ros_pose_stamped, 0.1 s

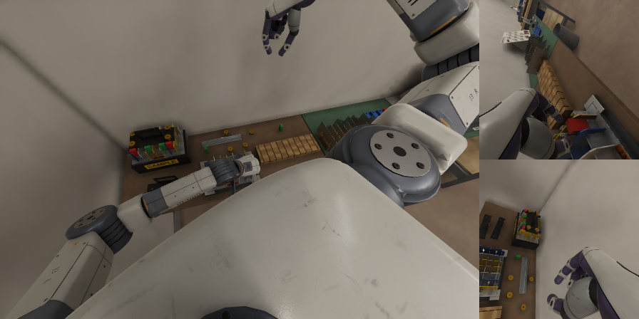R 419 -410 496, 0 0 -100, 79 62 0, 8, tips 16 30 123, 16 63 124, 6 43 73, -10 41 65, -21 39 59. L 315 -247 112, 39 -19 -90, 41 91 -1, 14, tips 15 -27 124, 15 -68 126, 6 -45 63, -10 -43 56, -22 -41 51. Base. Head -38 61. Camera 102 -40 733, 38 -30 -87, -61 -79 0
right_pose: {position: {x: 0.4194, y: -0.4100, z: 0.4955}, orientation: {x: -0.438, y: -0.899, z: -0.002, w: 0.000}}
right_gripper: {position: 0.0077}
right_thumb: {thumb_x: 0.0155, thumb_y: 0.0303, thumb_z: 0.1232}
right_index: {index_x: 0.0160, index_y: 0.0629, index_z: 0.1243}
right_middle: {middle_x: 0.0064, middle_y: 0.0431, middle_z: 0.0731}
right_ring: {ring_x: -0.0099, ring_y: 0.0406, ring_z: 0.0647}
right_little: {little_x: -0.0213, little_y: 0.0394, little_z: 0.0587}
left_pose: {position: {x: 0.3153, y: -0.2474, z: 0.1117}, orientation: {x: 0.205, y: 0.953, z: -0.052, w: 0.218}}
left_gripper: {position: 0.0144}
left_thumb: {thumb_x: 0.0148, thumb_y: -0.0269, thumb_z: 0.1243}
left_index: {index_x: 0.0152, index_y: -0.0681, index_z: 0.1256}
left_middle: {middle_x: 0.0063, middle_y: -0.0446, middle_z: 0.0634}
left_ring: {ring_x: -0.0099, ring_y: -0.0427, ring_z: 0.0562}
left_little: {little_x: -0.0217, little_y: -0.0412, little_z: 0.0511}
base: {forward: 0.0000, left: 0.0000, turn_left: 0.000}
head: {pan: -0.657, tilt: 1.064}

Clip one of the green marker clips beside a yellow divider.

right_pose: {position: {x: 0.4206, y: -0.4084, z: 0.4926}, orientation: {x: -0.438, y: -0.899, z: -0.001, w: 0.000}}
right_gripper: {position: 0.0021}
right_thumb: {thumb_x: 0.0155, thumb_y: 0.0353, thumb_z: 0.1222}
right_index: {index_x: 0.0160, index_y: 0.0579, index_z: 0.1233}
right_middle: {middle_x: 0.0064, middle_y: 0.0431, middle_z: 0.0701}
right_ring: {ring_x: -0.0099, ring_y: 0.0406, ring_z: 0.0617}
right_little: {little_x: -0.0213, little_y: 0.0394, little_z: 0.0557}
left_pose: {position: {x: 0.3365, y: -0.2380, z: 0.1513}, orientation: {x: 0.169, y: 0.965, z: -0.036, w: 0.195}}
left_gripper: {position: 0.0145}
left_thumb: {thumb_x: 0.0148, thumb_y: -0.0259, thumb_z: 0.1243}
left_index: {index_x: 0.0152, index_y: -0.0674, index_z: 0.1255}
left_middle: {middle_x: 0.0063, middle_y: -0.0438, middle_z: 0.0688}
left_ring: {ring_x: -0.0099, ring_y: -0.0407, ring_z: 0.0632}
left_little: {little_x: -0.0207, little_y: -0.0382, little_z: 0.0551}
